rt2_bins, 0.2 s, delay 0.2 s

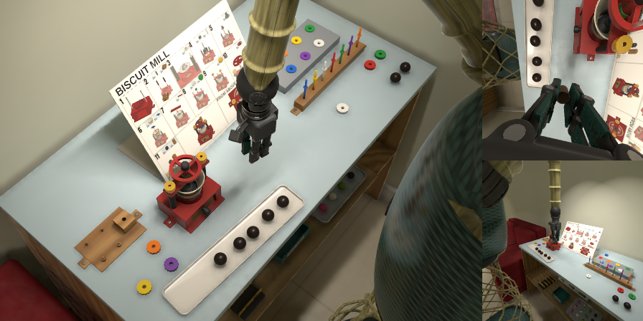R 570 -98 975, 0 0 -100, 94 -34 1, 18. Base. Camera 146 552 2062, 33 -46 -83, -81 -58 0

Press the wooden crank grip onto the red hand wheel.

0 151 151 143 128 128 128 255 128 128 128
